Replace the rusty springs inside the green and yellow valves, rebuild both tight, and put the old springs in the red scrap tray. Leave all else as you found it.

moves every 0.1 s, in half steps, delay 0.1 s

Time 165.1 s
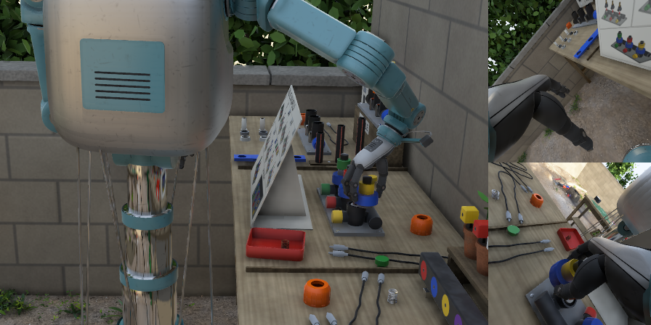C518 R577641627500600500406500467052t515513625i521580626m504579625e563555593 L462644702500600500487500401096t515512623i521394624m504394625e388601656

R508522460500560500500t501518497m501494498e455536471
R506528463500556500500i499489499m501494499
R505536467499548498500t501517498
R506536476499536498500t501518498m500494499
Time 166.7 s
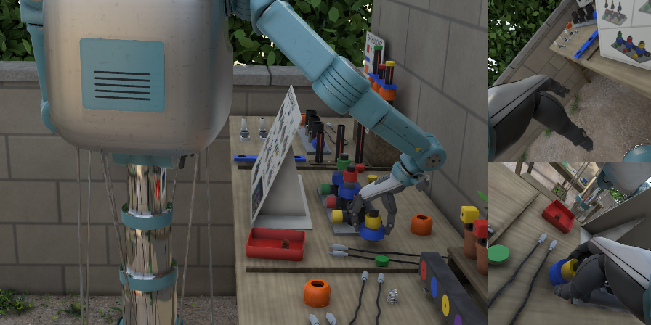C518 R579657614500600500405500531051t515513625i521580625m504579625e552567590 L462644702500600500487500401096t515512623i521394624m504394625e388600656

R500526500
R500520500t501514498i499491499m500495499
R500512500t500505500i500497500m500498500
Rt500499500i500501500m500501500
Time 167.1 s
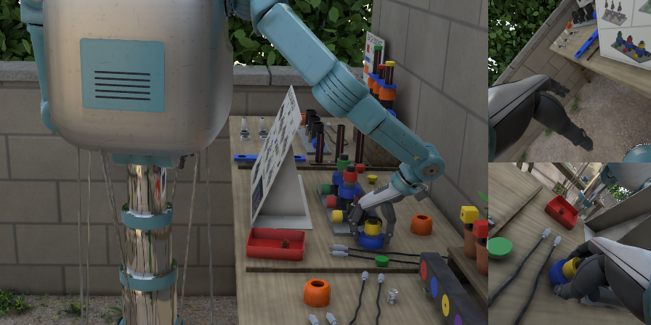C518 R579663614500600500405500531052t515513625i521580625m504579625e552571594 L462644702500600500487500401096t515512623i521394624m504394625e388600656

R500500500t500499500i500501500
Rt500499500i500502500m500502500
R500500500501500502500t500498500i500502500m500503500
Rt500495500i500506500m500506500
Rt500494500i500507500m500507500
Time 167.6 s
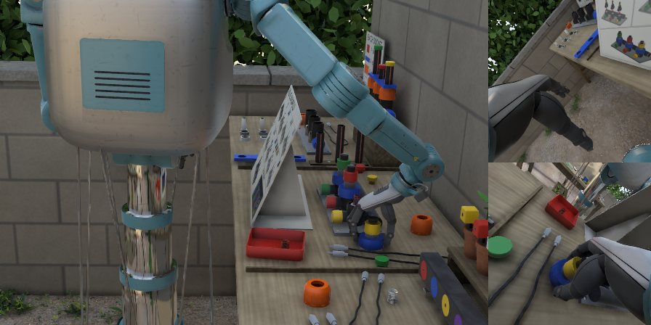C518 R579663614500600500405500531057t515510625i521583626m504581625e552571595 L462644702500600500487500401096t515512623i521394624m504394625e388600656

Ri500504500
hold
hold
hold
R500482500
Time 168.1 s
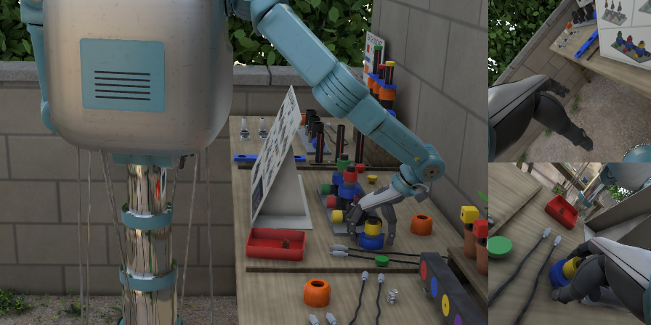C518 R579663614500600500405499531069t515505625i521588626m504588625e552571595 L462644702500600500487500401096t515512623i521394624m504394625e388600656

R500462500t501501500i500498500m500497500
R499440498t501503500i500496500m500495500
R500426500t500504500i500496500
R499426502t500504500i500496500m500496500
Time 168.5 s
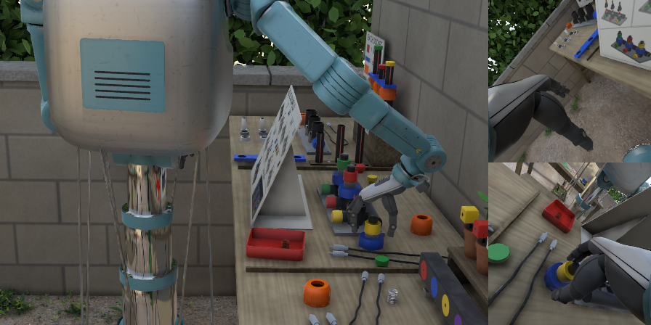C518 R579657614500600500405500531067t515505625i521587626m504587625e552567589 L462644702500600500487500401096t515512623i521394624m504394625e388600656

R498436507500502500500t500506500i500494500m500495500e487478468
R496452522500508500500t500510500i500490500m500491500e484496481
R493470543500516500500t500511500i500488500m500488500
R490482567501524502500t500510500i500495500m500495500
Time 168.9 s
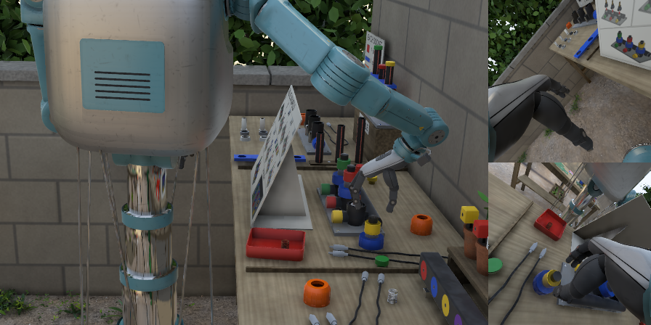C518 R579641616500600500406500533052t515512625i521579626m504579625e549561582 L462644702500600500487500401096t515512623i521394624m504394625e388601656

R484488583501530502500t500503500i500495500m500495500
R482492586500532500500t500504500
R484494577502530499500t500504499i500496499
R488498553502522499500t501518496i499488497m500494498
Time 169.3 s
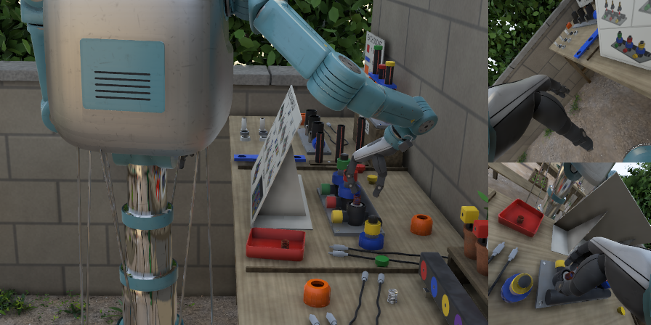C518 R576638632500600500414500552036t515520625i521571626m504571625e548565584 L462644702500600500487500401096t515512623i521394624m504394625e388600656

R492504531500514500500t500504500i500498500m500499500
R496504516t500497501i500503501m500501501
R498502507m500503501
hold
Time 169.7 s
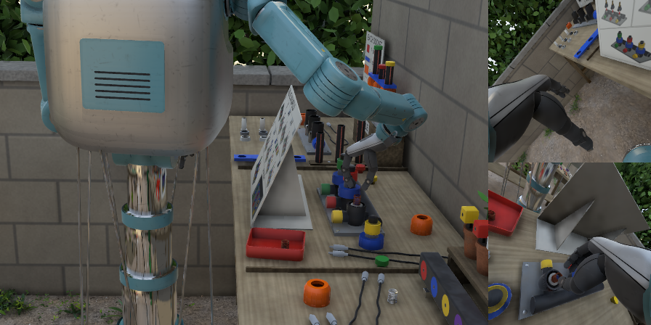C518 R574639641500600500421500561025t515528624i521567625m504569625e546567585 L462644702500600500487500401096t515512623i521394624m504394625e388600656

hold
hold
R500510500500502500500
R501522502
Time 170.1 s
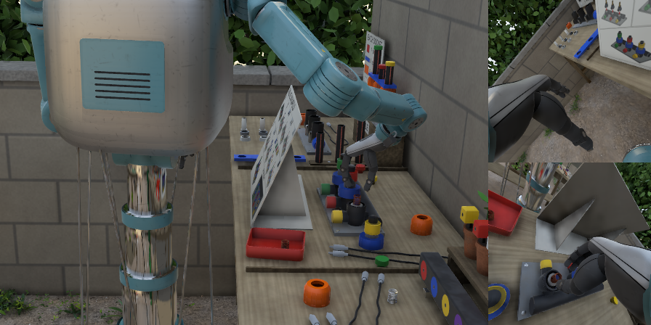C518 R574639641500600500421500561032t515523625i521570625m504570625e546567585 L462644702500600500487500401096t515512623i521394624m504394625e388600656

R501530502
R501530502
R500526500
R500520500
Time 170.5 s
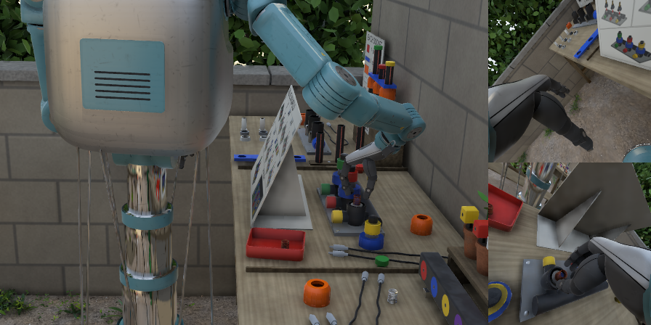C518 R574645641500600500422500562032t515523625i521570625m504570625e546570587 L462644702500600500487500401096t515512623i521394624m504394625e388600656

R500512500
hold
hold
Rt500505500i500497500m500497500
Rt500507500i500495500m500495500
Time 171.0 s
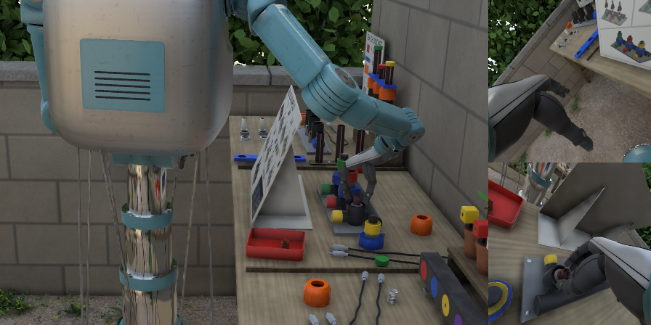C518 R574647641500600500422500562032t515523625i521570625m504570625e546571588 L462644702500600500487500401096t515512623i521394624m504394625e388600656

Rt500507500i500495500m500495500
Rt500506500i500494500m500495500
Rt500505500i500494500m500495500
Rt500505500i500494500m500495500
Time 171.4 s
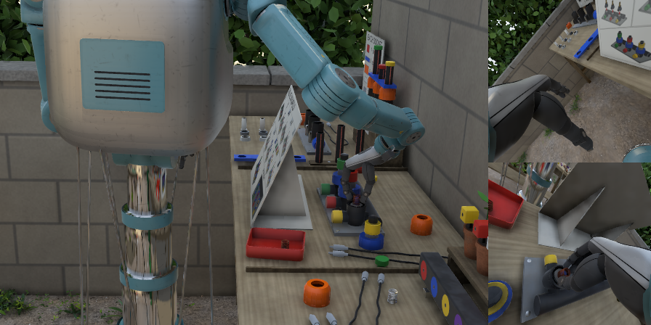C518 R574647641500600500422500562018t516531625i521564626m504564625e546571588 L462644702500600500487500401096t515512623i521394624m504394625e388600656

Rt500501500i500498500m500495500
Ri500500499m500495500
Rm500495500
Rm500495500
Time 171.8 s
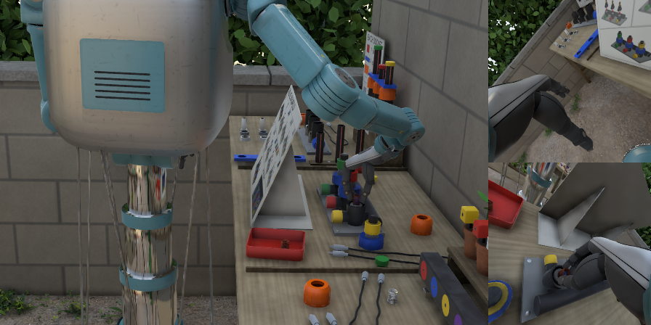C518 R574647641500600500422500562014t515532625i521562626m504558625e546571588 L462644702500600500487500401096t515512623i521394624m504394625e388600656

Rt500501499m500494500
Rt500506498i500498499m500500499
Rt500510497i500495499m500499498
hold
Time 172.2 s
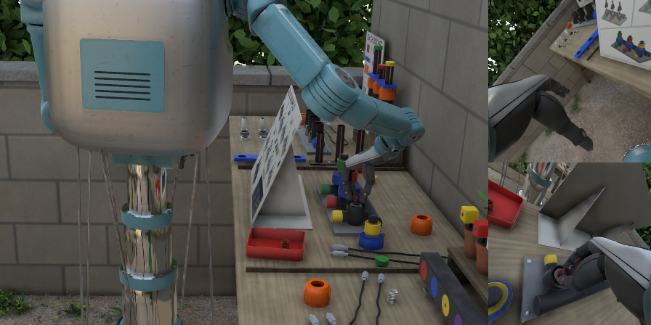C518 R574647641500600500422500562011t515532624i521562625m504555626e546571588 L462644702500600500487500401096t515512623i521394624m504394625e388600656

hold
Rm501497499
hold
hold
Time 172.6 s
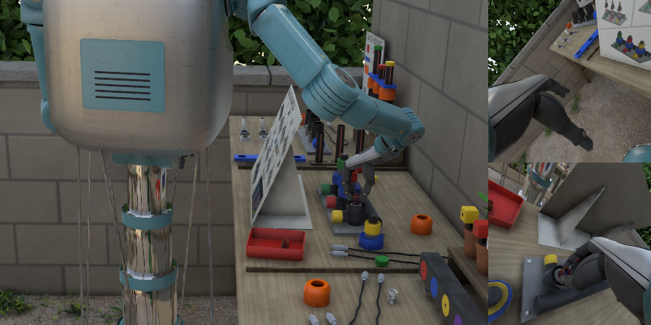C518 R574647641500600500422500562010t515534624i522562625m504556625e546571588 L462644702500600500487500401096t515512623i521394624m504394625e388600656

R500488500
R499474498
R496464495
R492462488
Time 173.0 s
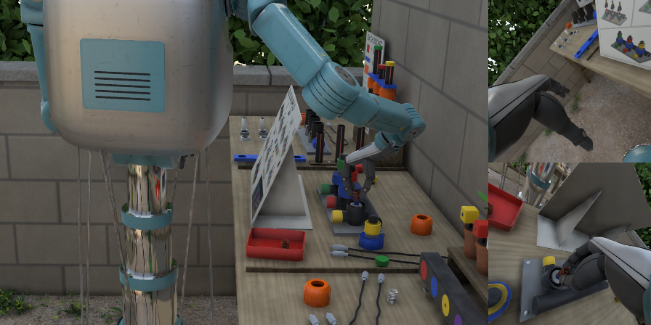C518 R574643641500600500422500562010t515534624i522562625m504556625e546570587 L462644702500600500487500401096t515512623i521394624m504394625e388600656

R482474472t502507498i499494498m500498499
R469490455501502502500
R451498435e431502455
R436502418500504500500e397520458
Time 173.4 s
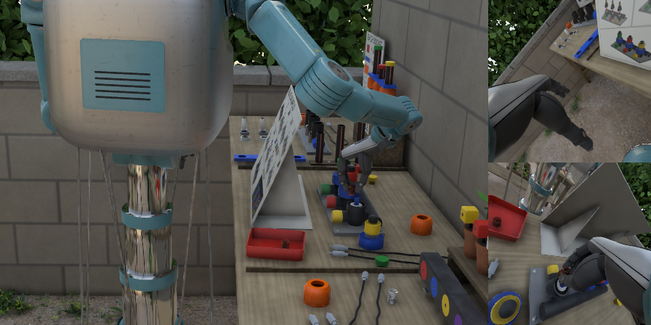C518 R569639634500600500422500563010t516534624i521562625m504556625e542567580 L462644702500600500487500401096t515512623i521394624m504394625e388600656

R425508415500504500500e378524465
R416512422500504500500t500508498e386508469
R407516434500504500500t500509498i499493498
R402518444500506500500t500507498i499495498
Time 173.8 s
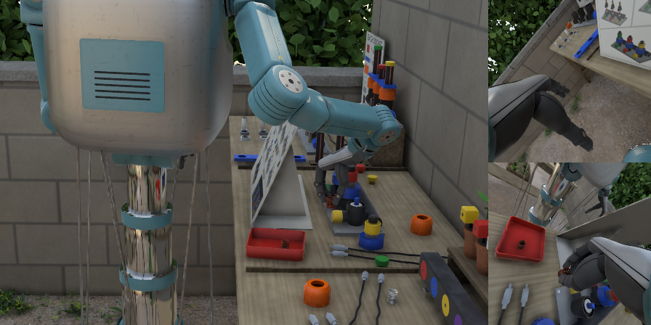C518 R552641616500600500424500565010t516534624i521562625m504556625e518570572 L462644702500600500487500401096t515512623i521394624m504394625e388600656

R399522451500506500500e412466475
R398522454499504502500e431446469
R403520458499504502500e436450478
R415518461500504500500e427474498
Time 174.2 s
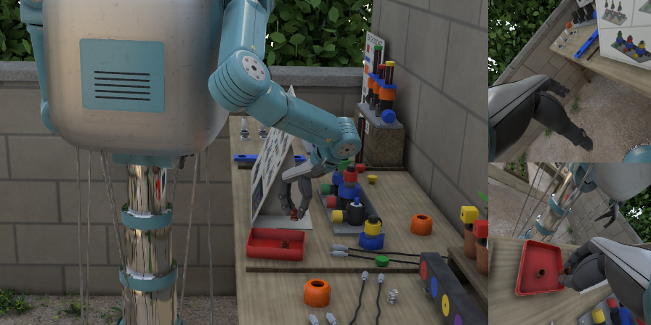C518 R530645606500600500427500568010t516534624i521562625m504556625e499562566 L462644702500600500487500401096t515512623i521394624m504394625e388600656

R438514471500504500500e436494509
R460508482e457498510
R481504493
R495502497
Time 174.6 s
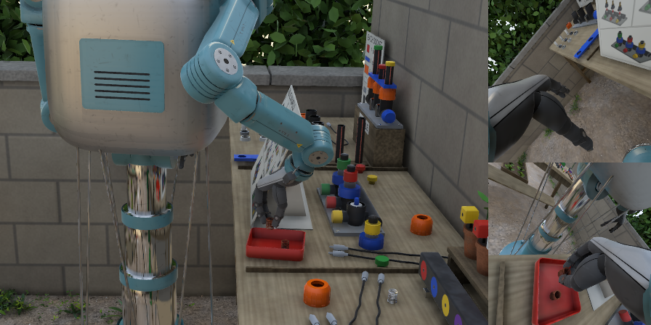C518 R518648601500600500428500570010t516534624i521562625m504556625e486558567 L462644702500600500487500401096t515512623i521394624m504394625e388600656

hold
hold
R499518498e512504499
R501536498e524508497
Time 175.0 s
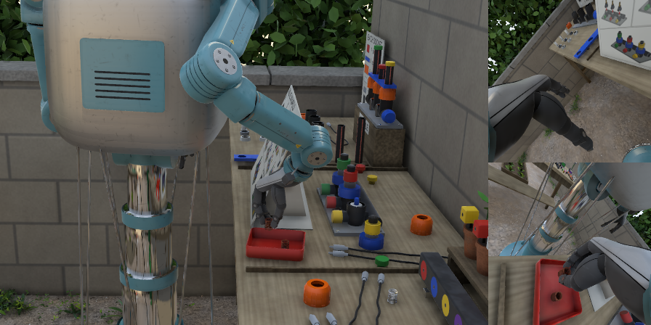C518 R518648600500600500428500570010t516534624i521562625m504556625e486558567 L462644702500600500487500401096t515512623i521394624m504394625e388600656

R502548499e532512497
R502552499i500494499m500499500e533514499
R500544500e530514502
R500530500t500506499i500495499e521510502
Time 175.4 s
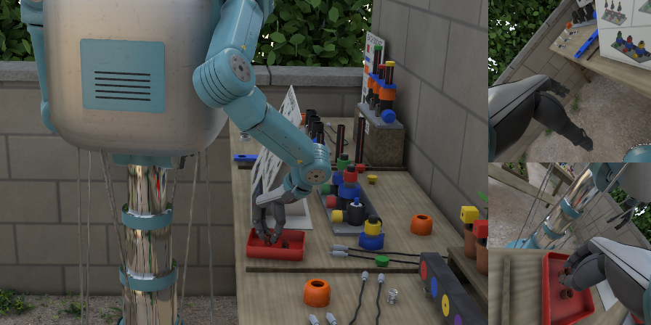C518 R518658600500600500428500570011t516534624i521562625m504556625e492561566 L462644702500600500487500401096t515512623i521394624m504394625e388601656

R500516500t500502499i500498499m500499499e511504501
Rt500499500i500501499m500500499
Rt500499500m500501500
Rt500498500i499502500m500502500
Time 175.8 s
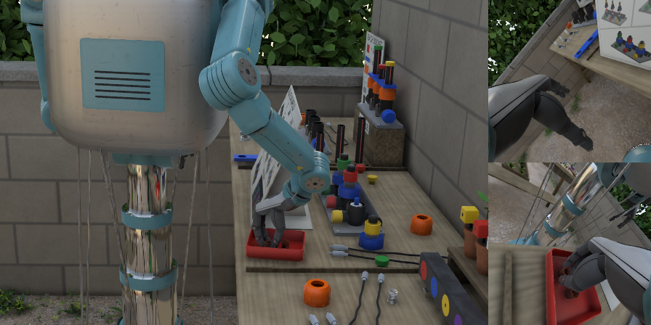C518 R518661600500600500428500570012t515532624i521563625m504556625e495562567 L462644702500600500487500401096t515512623i521394624m504394625e388600656

Rt500498500i499503500m500503500
Rt500494500i500506500m500508500
Rt500493500i500507500m500511500
Ri500504500
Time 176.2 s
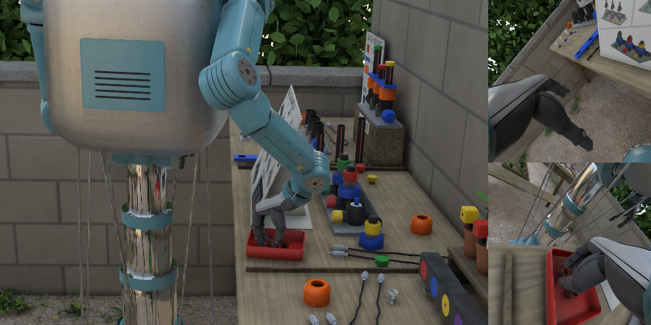C518 R518661600500600500428500570021t515529624i521568625m504562625e495562567 L462644702500600500487500401096t515512623i521394624m504394625e388600656

Ri500500501
hold
hold
R502480499e501482489
R504462501t500498500i500502500m500503500e489478489
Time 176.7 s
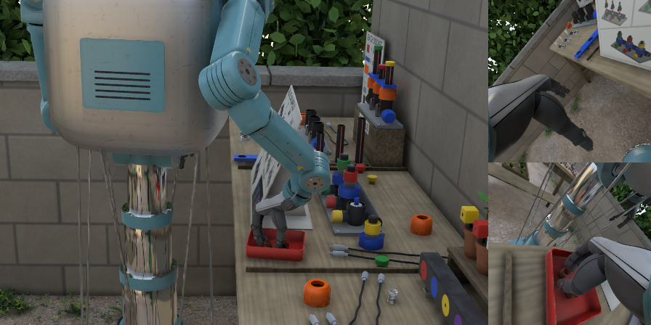C518 R518661600500600500428500570030t515525624i521569626m504569625e495562567 L462644702500600500487500401096t515512623i521394624m504394625e388600656

R507454496500506500500e470486498
R514458490500514500500m500502500e464494504
R527468478500530500500e472494504
R541480470500544500500e484496502
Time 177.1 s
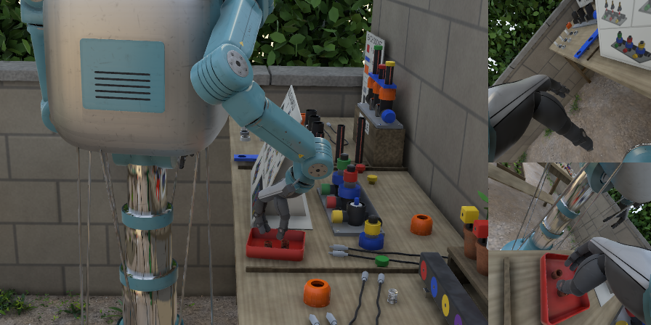C518 R519654599500600500431500572033t515523624i521571626m504571625e490559566 L462644702500600500487500401096t515512623i521394624m504394625e388601656

R552484463502552499500e490496501
R555482460502556499500e492496500
R553482458500558500500
R553482458498558501500
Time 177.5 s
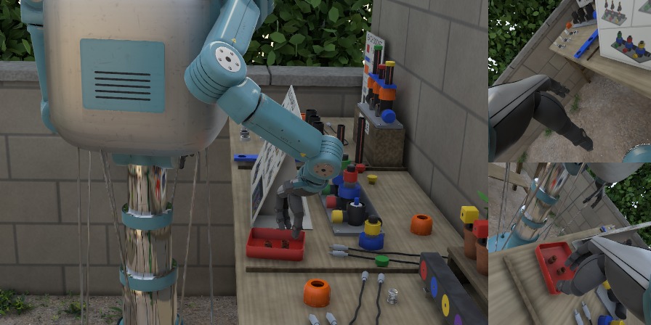C518 R529649593500600501458499591034t515523624i521571626m504571625e487558566 L462644702500600500487500401096t515512623i521394624m504394625e388600656

R555486458500556500500
R554488456499556498500e501498498
R554492456499558498500e505496496
R556494453500556500500e508498498
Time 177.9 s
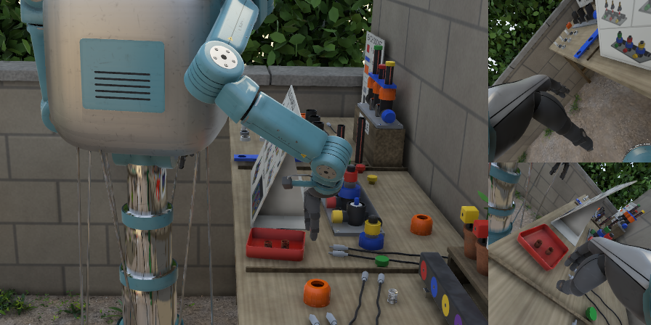C518 R542645582500600501505499600034t515523624i521571626m504571625e487558566 L462644702500600500487500401096t515512623i521394624m504394625e388601656

R555498452500556500500e512500497
R555502452499556498500e513500496
R553506450499556498500e517498495
R552510448500556500500e522500496
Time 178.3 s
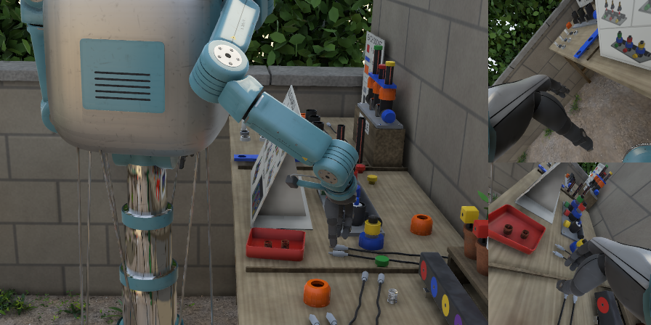C518 R554644572500600501545499589034t515523624i521571626m504571625e490557565 L462644702500600500487500401096t515512623i521394624m504394625e388601656

R552512446498554501500
R554512448498554501500
R554514448499554498500
R553514450499554498500
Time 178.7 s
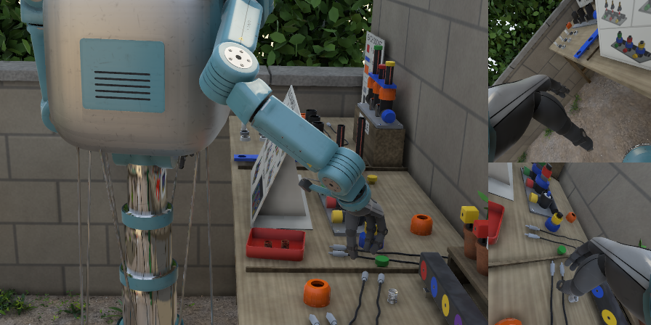C518 R565647561500600500577500563034t515523624i521571626m504571625e495559565 L462644702500600500487500401096t515512623i521394624m504394625e388600656

R549512451498550501500
R544512457498546501500
R533508468498534499500
R519504480499520498500
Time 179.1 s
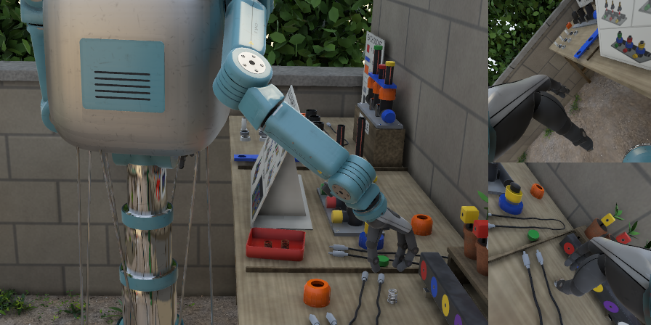C518 R576650550500600501595500530034t515523624i521571626m504571625e501561565 L462644702500600500487500401096t515512623i521394624m504394625e388600656

R509502489500510500500
hold
hold
hold
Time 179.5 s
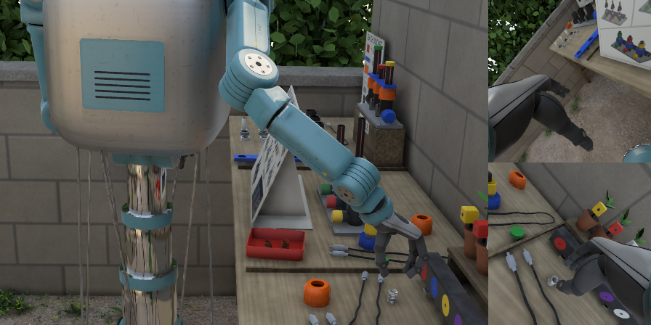C518 R578650548500600501598500520034t515523624i521571626m504571625e503561565 L462644702500600500487500401096t515512623i521394624m504394625e388600656

R499518498
R499534496
R501542498
R499542496
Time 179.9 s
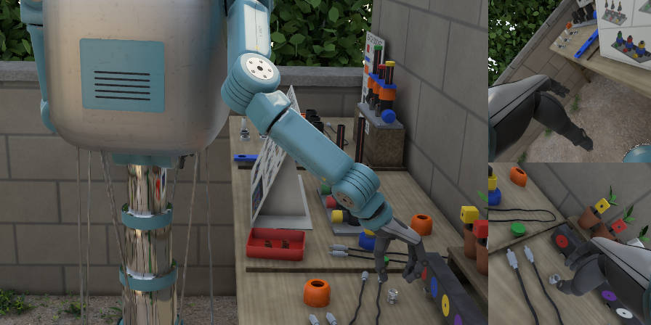C518 R578654547500600500598500521034t515523624i521571626m504571625e505564567 L462644702500600500487500401096t515512623i521394624m504394625e388600656

R499538498
R500530500
R500518500
hold
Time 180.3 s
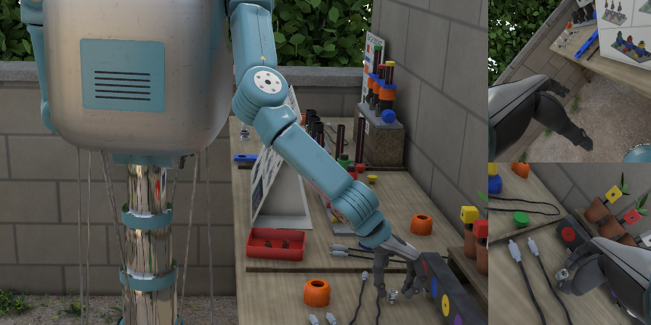C518 R578662547500600500598500521034t515523624i521571626m504571625e510571572 L462644702500600500487500401096t515512623i521394624m504394625e388600656

R500500500
Rt500503500i500496500m500498500
Rt500505500i500494500m500495500
Rt500505500i500494500
